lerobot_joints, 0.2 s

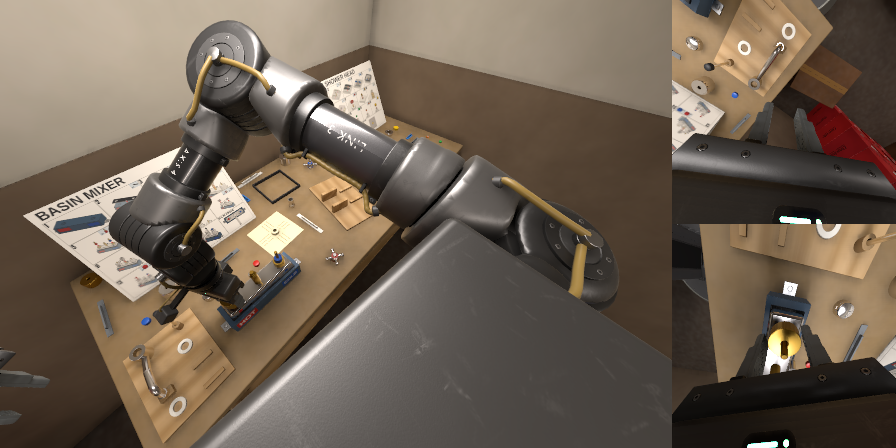R joints 105 -10 -123 103 -52 8 -103, 418 27 99, 0 0 -100, 83 55 0, 47. L joints 124 45 -121 134 -70 13 -150, 401 300 233, 1 0 -100, -57 82 0, 31. Torso joints 754. Base. Camera 107 -48 643, 47 -40 -79, -65 -76 0
{"right_j1.pos": 105.4, "right_j2.pos": -10.5, "right_j3.pos": -122.8, "right_j4.pos": 102.5, "right_j5.pos": -52.4, "right_j6.pos": 7.8, "right_j7.pos": -102.5, "right_grip.pos": 43, "left_j1.pos": 124.4, "left_j2.pos": 45.3, "left_j3.pos": -121.0, "left_j4.pos": 134.3, "left_j5.pos": -70.0, "left_j6.pos": 12.9, "left_j7.pos": -150.1, "left_grip.pos": 28, "t1.pos": 754.2, "forward.pos": 0.0, "left.pos": 0.0, "turn_left.pos": 0.0}

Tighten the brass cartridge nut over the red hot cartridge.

{"right_j1.pos": 105.9, "right_j2.pos": -10.7, "right_j3.pos": -123.6, "right_j4.pos": 102.5, "right_j5.pos": -51.4, "right_j6.pos": 8.1, "right_j7.pos": -109.3, "right_grip.pos": 30, "left_j1.pos": 124.4, "left_j2.pos": 45.3, "left_j3.pos": -121.0, "left_j4.pos": 134.4, "left_j5.pos": -70.0, "left_j6.pos": 12.8, "left_j7.pos": -150.1, "left_grip.pos": 28, "t1.pos": 754.2, "forward.pos": 0.0, "left.pos": 0.0, "turn_left.pos": 0.0}
